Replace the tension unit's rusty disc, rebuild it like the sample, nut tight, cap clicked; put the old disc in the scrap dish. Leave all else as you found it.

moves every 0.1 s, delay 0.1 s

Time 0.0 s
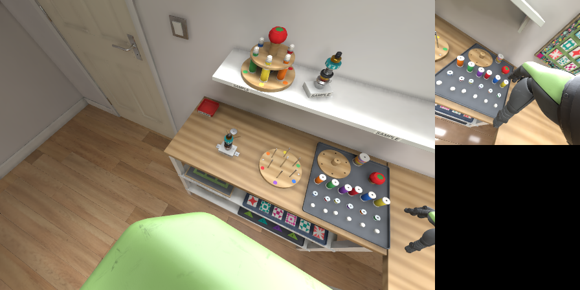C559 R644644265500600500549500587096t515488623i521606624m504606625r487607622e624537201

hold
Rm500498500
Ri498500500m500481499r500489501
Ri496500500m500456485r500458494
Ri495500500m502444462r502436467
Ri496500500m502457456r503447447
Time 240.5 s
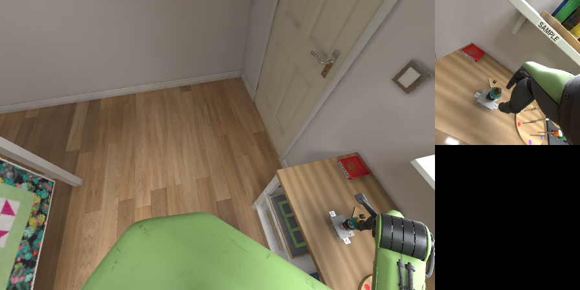C559 R614643268500600501596499527025t515519625i515575626m506544574r490540566e577622192

R494497498
R498500501
R499501501
R499500500500500500500
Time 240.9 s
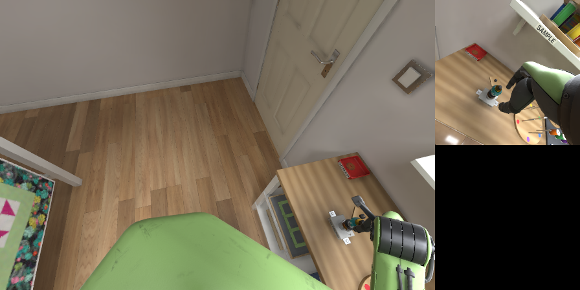C559 R611642267500600500596500529025t515519625i515575626m506544574r490540566e576622191

hold
R500500500
hold
hold
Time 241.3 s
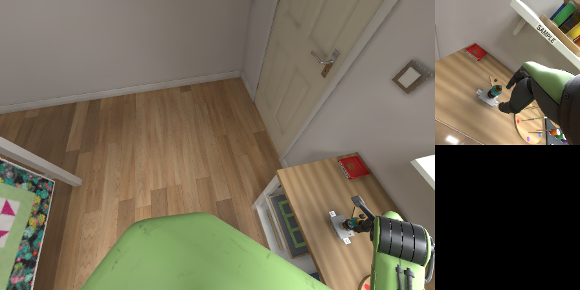C559 R611642266500600500596500529025t515519625i515575626m506544574r490540566e576622191

hold
hold
hold
hold
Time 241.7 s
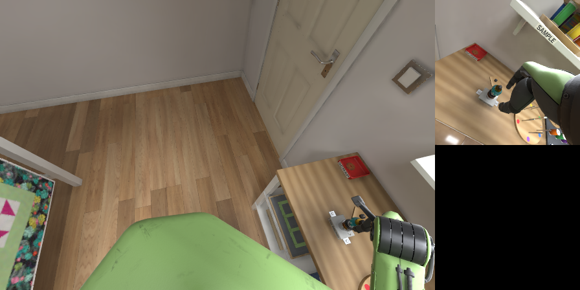C559 R611642266500600500596500529025t515519625i515575626m506544574r490540566e576622191

hold
hold
hold
hold
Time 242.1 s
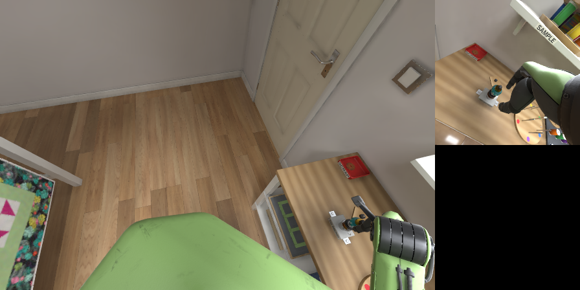C559 R611642266500600500596500529025t515519625i515575626m506544574r490540566e576622191

done
